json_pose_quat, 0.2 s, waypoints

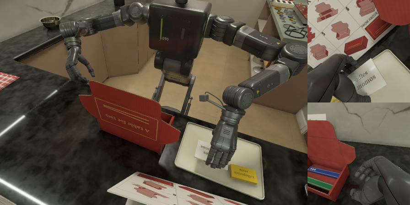R 468 -255 174, 0 64 -77, 100 1 0, 30, tips 15 25 124, 22 69 125, 4 69 125, -12 70 121, -28 72 109. L 548 318 68, 0 0 -100, -100 0 0, 74, tips 15 -3 124, 21 -92 125, 3 -92 125, -13 -91 122, -28 -90 109. Base. Camera 919 213 621, -67 -24 -71, -37 93 4
{"right": {"position": [0.468, -0.255, 0.174], "rotation": [0.242, -0.662, -0.666, -0.242], "gripper": 0.030, "thumb": [0.015, 0.025, 0.124], "index": [0.022, 0.069, 0.125], "middle": [0.004, 0.069, 0.125], "ring": [-0.012, 0.070, 0.121], "little": [-0.028, 0.072, 0.109]}, "left": {"position": [0.548, 0.318, 0.068], "rotation": [0.001, -0.708, 0.706, 0.001], "gripper": 0.074, "thumb": [0.015, -0.003, 0.124], "index": [0.021, -0.092, 0.125], "middle": [0.003, -0.092, 0.125], "ring": [-0.013, -0.091, 0.122], "little": [-0.028, -0.090, 0.109]}, "base": [0.000, 0.000, 0.000]}

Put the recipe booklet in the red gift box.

{"right": {"rotation": [0.242, -0.661, -0.668, -0.242], "index": [0.021, 0.070, 0.125], "middle": [0.004, 0.069, 0.124]}, "left": {"position": [0.515, 0.244, 0.117], "rotation": [0.000, -0.706, 0.708, 0.002], "gripper": 0.060, "thumb": [0.015, -0.014, 0.124], "index": [0.021, -0.087, 0.126], "middle": [0.004, -0.087, 0.125], "little": [-0.028, -0.090, 0.110]}, "base": [0.000, 0.000, 0.001]}
